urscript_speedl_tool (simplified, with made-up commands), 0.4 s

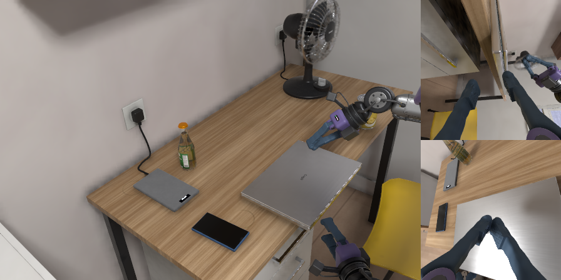R 237 638 893, -74 66 10, 64 65 42, 0. L 235 753 672, -16 9 98, -10 -99 7, 40. Camera 743, -5 56 83, 100 8 0

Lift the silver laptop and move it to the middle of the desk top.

right: speedl(in_tool([-0.091, 0.039, -0.084, 0.45, 0.28, 0.47]), a=5)
right: rq_move(254)
left: speedl(in_tool([0.000, 0.000, 0.000, 0.00, 0.00, 0.00]), a=5)
left: rq_move(153)
